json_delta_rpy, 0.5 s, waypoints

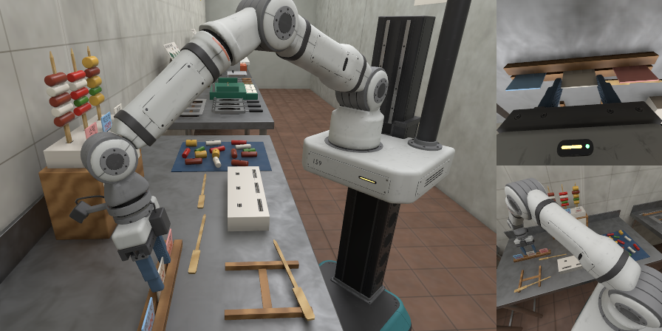R 707 14 50, -19 17 -97, -64 -77 -1, 59. Base. Camera 908 454 451, -63 -67 -39, -73 68 1

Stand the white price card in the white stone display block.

{"arm": {"position": {"x": -47.7, "y": -13.0, "z": 38.0}, "rotation": {"roll": -0.3, "pitch": 0.0, "yaw": 0.0}, "grip": 0.48}, "base": {"forward": 0.1, "left": 0.0, "turn_left": 0.0}}
